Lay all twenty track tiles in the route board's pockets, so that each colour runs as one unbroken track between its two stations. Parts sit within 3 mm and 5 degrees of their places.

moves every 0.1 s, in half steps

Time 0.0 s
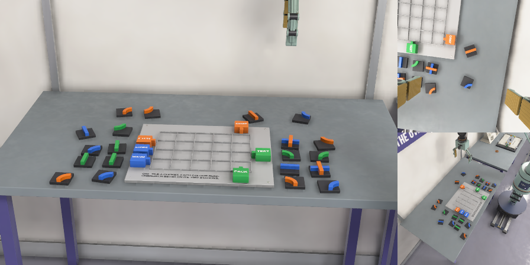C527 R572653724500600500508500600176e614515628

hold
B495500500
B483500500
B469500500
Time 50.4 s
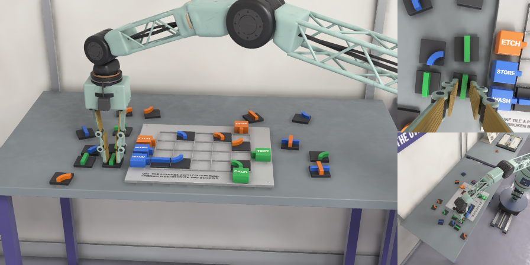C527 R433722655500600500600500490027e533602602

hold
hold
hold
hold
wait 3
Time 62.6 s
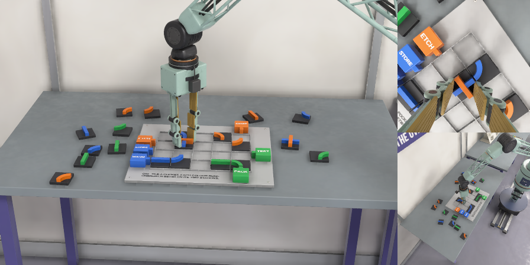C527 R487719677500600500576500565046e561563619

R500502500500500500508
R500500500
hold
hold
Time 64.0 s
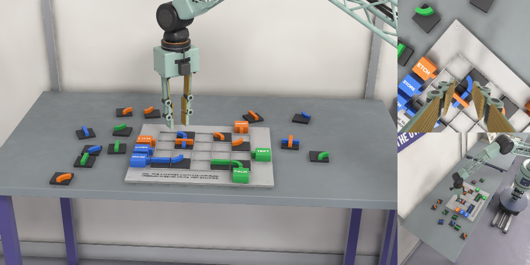C527 R481710690500600499588500547033e560570624

R473504551502524501500
R484502530502516501500
hold
hold
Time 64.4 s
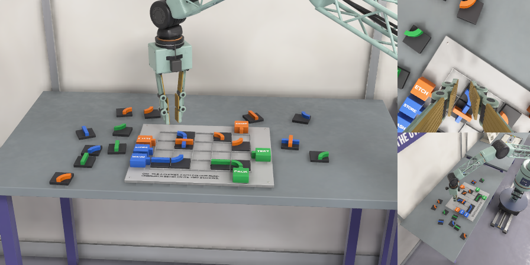C527 R477710697501600499593499536028e559579627

hold
B501500500
B506500500
B516501500
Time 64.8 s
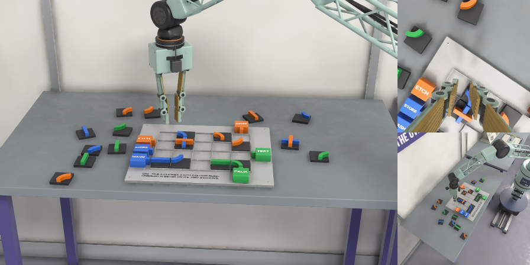C527 R477710697500600500593500536028e558578627

R497500501 B527501500
B537500500
R499502502 B546500500
B553500500
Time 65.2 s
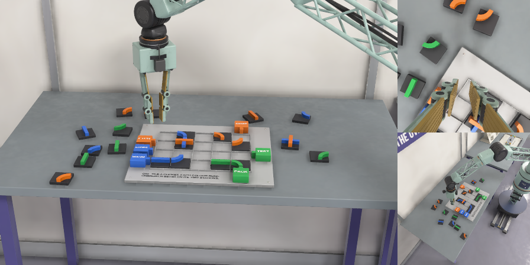C527 R462710698500600500593500536028e543577628

B559501500
B561501500
B562500500
B561501500
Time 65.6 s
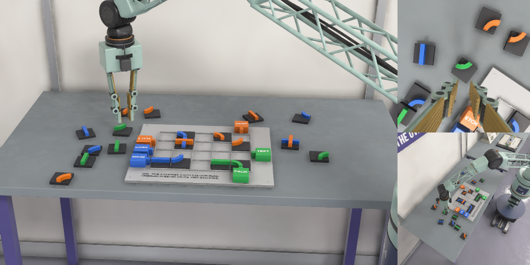C527 R435710700500600500593500536028e517578630

B557501499
B551500500
B544500500
B536501500
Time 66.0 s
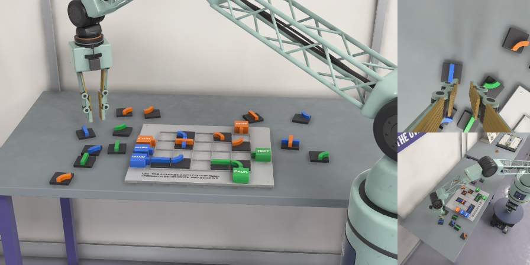C527 R412710702501600500593500536028e494578632

B526501500
B515500500
hold
hold
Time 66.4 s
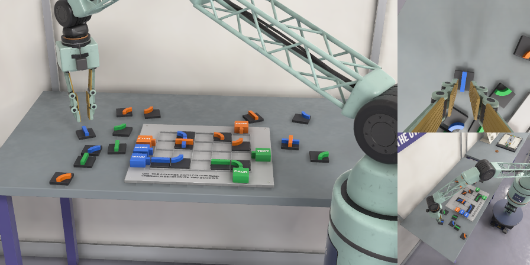C527 R405710703501600500593499536028e486578632

hold
hold
hold
hold
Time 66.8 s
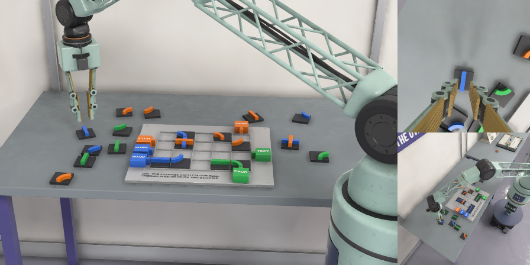C527 R405710703500600500593500536028e487578632

R498542499
R496576500
R496570500
R498528499
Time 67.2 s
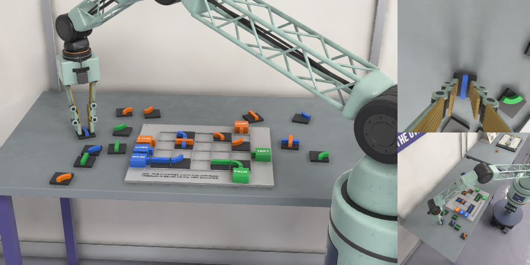C527 R405722703501600499593499536028e485585634

hold
hold
hold
R500500500500500500472
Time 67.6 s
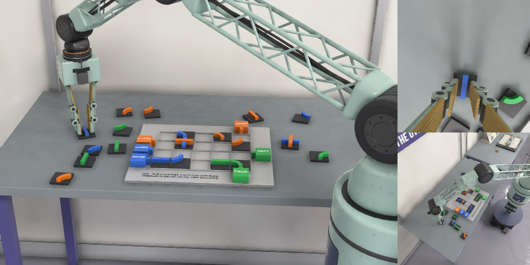C527 R404722703500600500593500536028e485585634

hold
hold
hold
hold
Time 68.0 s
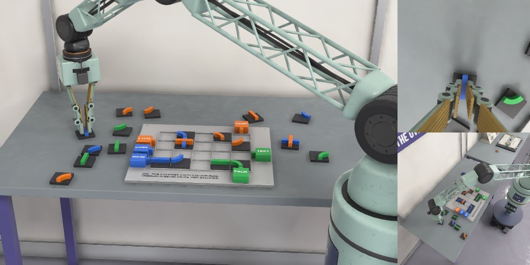C527 R404722703500600500593500536011e484585634

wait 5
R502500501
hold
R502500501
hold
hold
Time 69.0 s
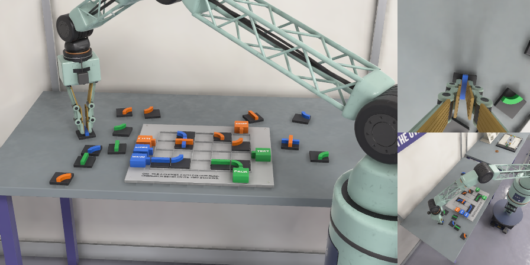C527 R405722703500600500593500536011e485585634

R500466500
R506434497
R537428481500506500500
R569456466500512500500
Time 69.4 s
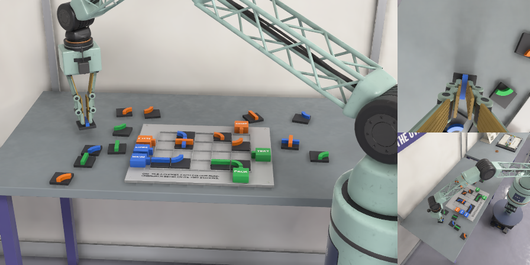C527 R408712701500600500594500535012e488574632

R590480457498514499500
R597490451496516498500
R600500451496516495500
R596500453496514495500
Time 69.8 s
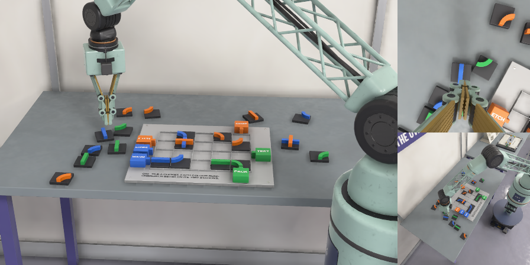C527 R428709691498600501597502524000e499552627

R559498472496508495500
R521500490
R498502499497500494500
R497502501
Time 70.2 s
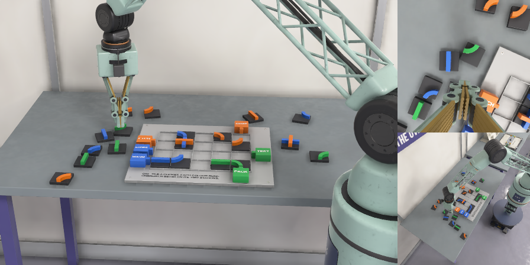C527 R436709687499600500598501520000e502547626

hold
R490504506500498500528
R463516524500494500500
R439528540500488500500
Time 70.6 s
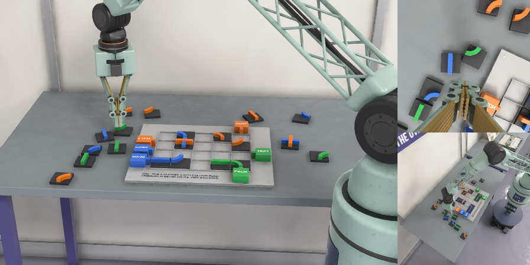C527 R433710689499600500598500522000e500551627

R431534545500486500500
R443524536502490501500
R469512520
R490504506
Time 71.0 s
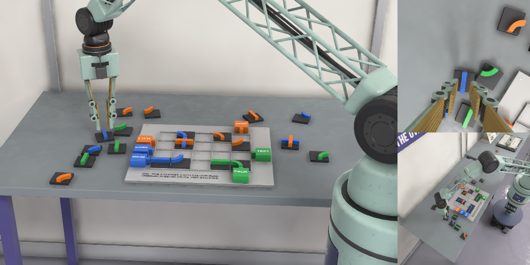C527 R421715697501600499596499529028e493565631

R499498502
hold
R499508502
R500524500500498500500
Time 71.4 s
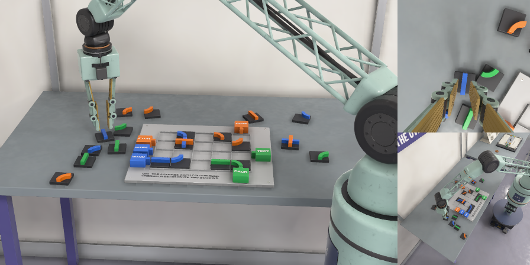C527 R421715697500600500596500529028e494565631

R500538500
R500534500
R502514501
R499504502
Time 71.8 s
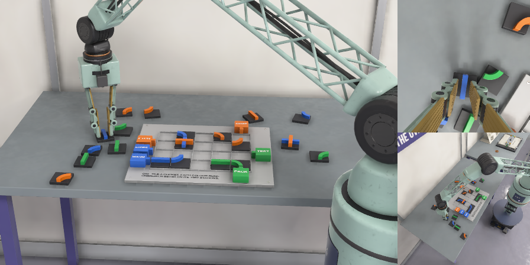C527 R421722697500600500596500530028e492568632

hold
R500500500
R500498500500500500472
hold
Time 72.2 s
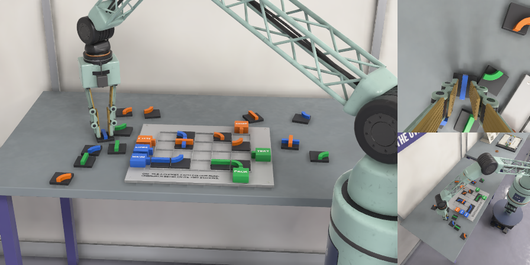C527 R421722697500600500596500530027e492568632

R500502500
hold
hold
hold
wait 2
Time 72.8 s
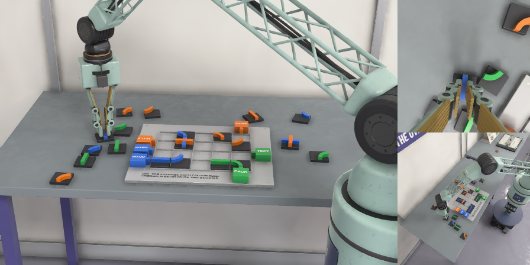C527 R421722697500600500596500530011e492568632

R500466500
R506434497500502500500
R534430482500506500500
R564458468500512500500
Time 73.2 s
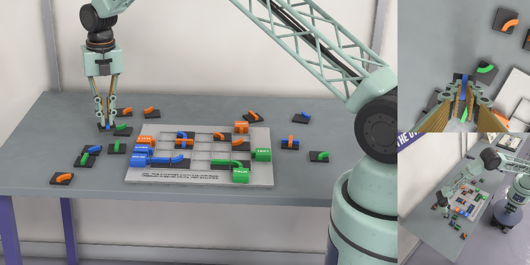C527 R426711694499600501596500527011e496559630

R583480457498514499500
R590490452496514498500
R591500450496514495500
R590500452496514495500
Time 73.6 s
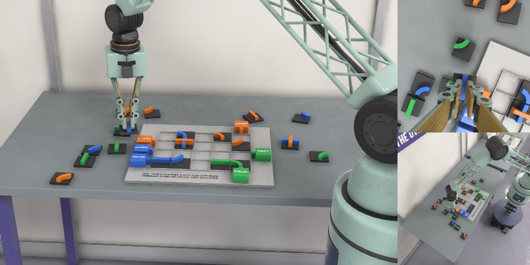C527 R443709686498600501599502517011e506543625

R592498453496514495500
R592500453496516495500
R591500450497516496500
R590500452497514496500
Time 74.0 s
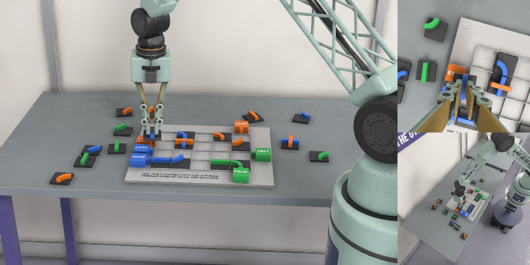C527 R465709674498600501600502504011e515532622

R592500453497514496500
R591500455496514495500
R580508458497512496500
R565516466498510495500
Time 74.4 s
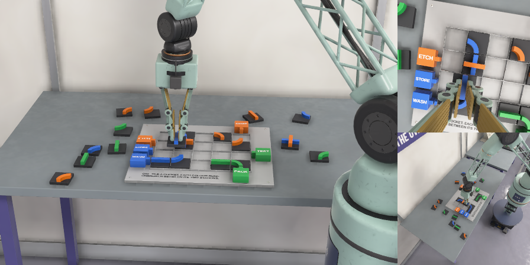C527 R483710664498600501600502495011e524523619

R534514482498506495500
hold
hold
R497500501
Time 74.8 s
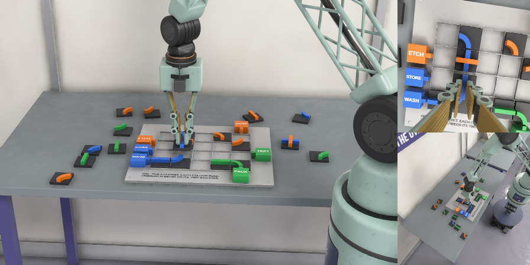C527 R486711663500600500600500493011e524523620

hold
hold
hold
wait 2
R499522502
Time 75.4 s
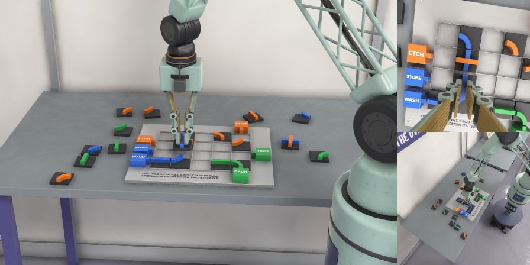C527 R486711663500600500600500493011e524523620

R499542502
R497542501
R500522500
R500508500
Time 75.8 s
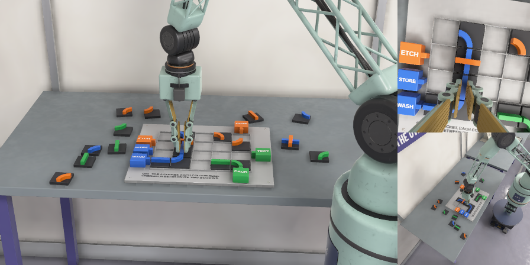C527 R486718663501600500600499493011e521528623

R500508500499500502514
R500504500500500500509
R500502500500500500500
hold
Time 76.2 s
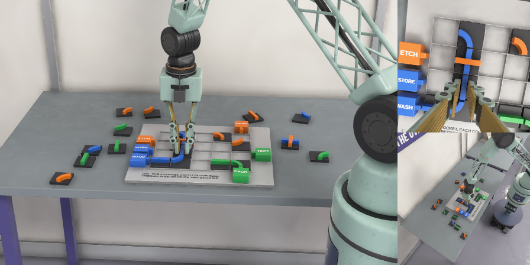C527 R486719663500600500600500493020e521529624

hold
hold
hold
R500474500
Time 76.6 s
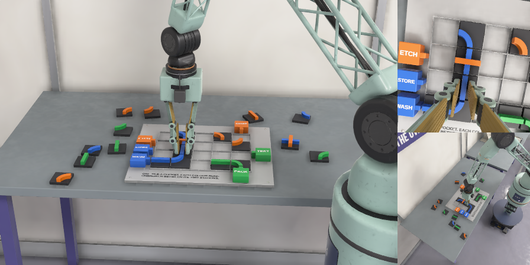C527 R486719663500600500600500493020e521529624

R493452496500502500500
R462458482500512500500
R424484469500522500511
R403500461499528497500
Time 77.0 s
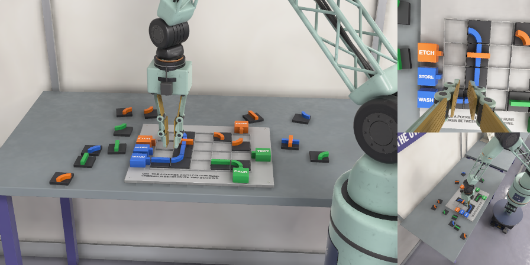C527 R475712658500600500598500481020e519525617

R398500458498528499500
R396502457499528502500
R396500457499528502500
R396500457501528503500
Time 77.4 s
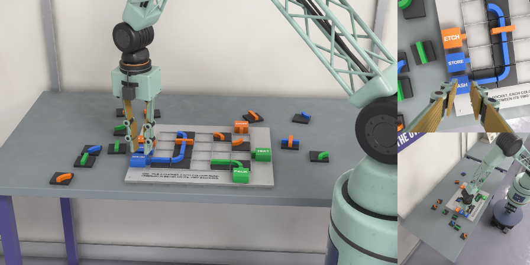C527 R453712649502600500592498460031e506530609

R396502457500528504500
R396500457500528504500
R396500457500526504500
R396502457498526504500
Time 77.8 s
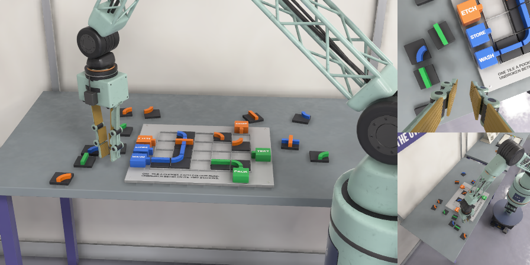C527 R430712640502600500582499442031e494535601

R396500457498528504500
R398502458500528504500
R400504459500526504500
R410512465500524504500
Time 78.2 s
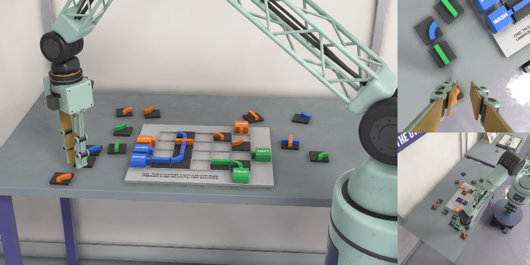C527 R408712631502600500568499426031e483544594

R427522471500522504500
R459518483500514504500
hold
hold
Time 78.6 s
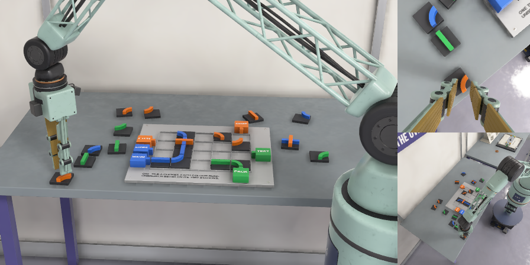C527 R401715628501600500561499421031e477550591

hold
R500524500
R501542498
R500538500
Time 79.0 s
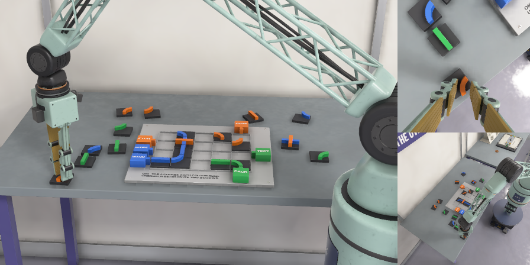C527 R401721628501600500561499421031e476552592

R500516500
hold
hold
hold
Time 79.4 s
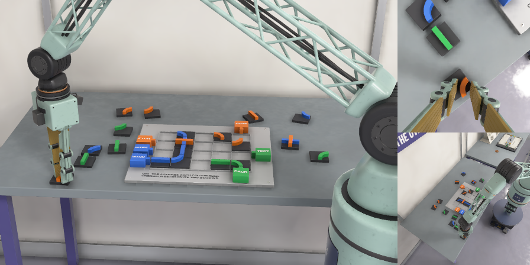C527 R401722628500600500561500421031e476553593

R500500500500500500469
hold
hold
hold
hold
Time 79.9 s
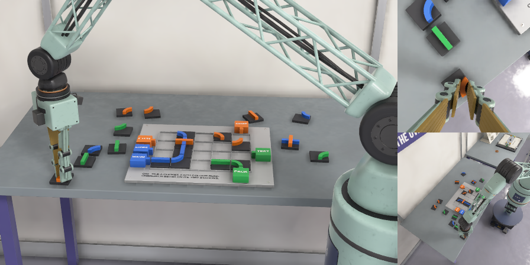C527 R401722628500600500561500421017e476553593

hold
hold
hold
R500466500
R505434503500498500500
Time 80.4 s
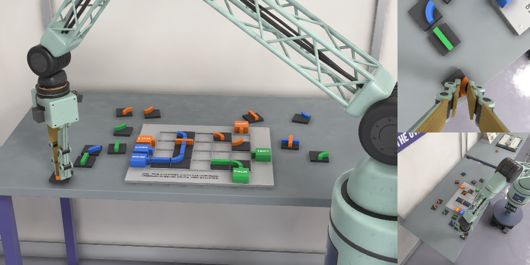C527 R401717628500600500561500421016e477552592

R536430514500486500500
R567458528498472499500
R586482538498464499500
R594492540499464497500
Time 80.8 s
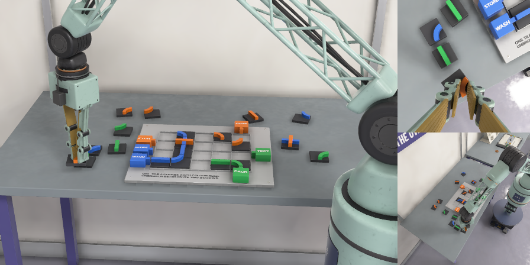C527 R416709634498600500577501436016e487540594

R596500541500466496500
R593500542500464496500
R594500540500464496500
R594500540500464496500
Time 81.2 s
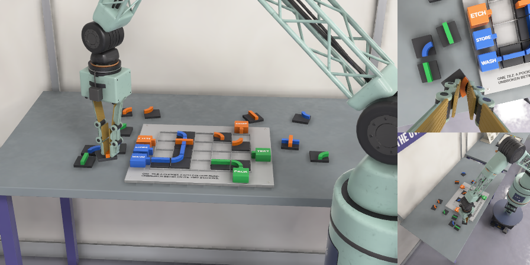C527 R436709643499600500591501459016e497533601

R594498540501464498500
R594500540501464498500
R596498541500464496500
R593500542500464496500
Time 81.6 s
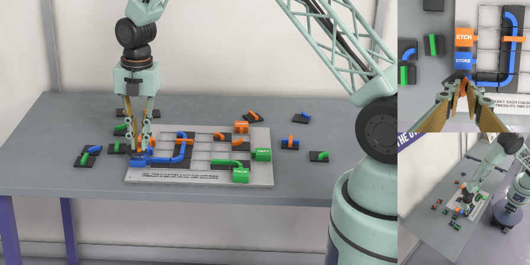C527 R457709651498600500599502486016e508527608

R593500542500466496500
R594500540502466496500
R594500540502464496500
R594500540502464496500
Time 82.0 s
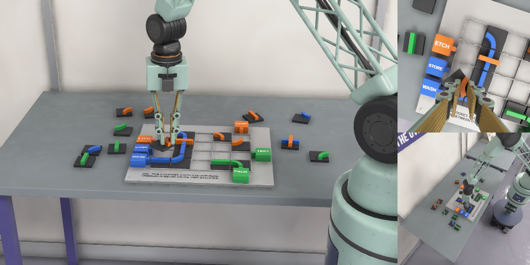C527 R477709660498600500599502513016e519524616

R594500540502466496500
R594500540500466496500
R594500540500464496500
R594500540500464496500
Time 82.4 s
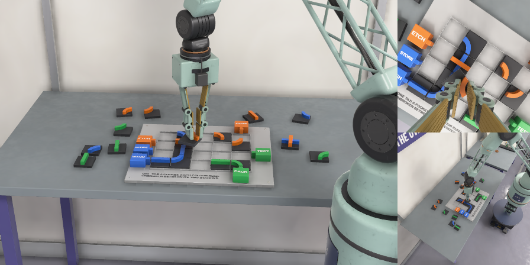C527 R498709668499600499592501539016e531521623

R594500540501464498500
R592502539501466498500
R583510536502468496500
R566514530502472496500
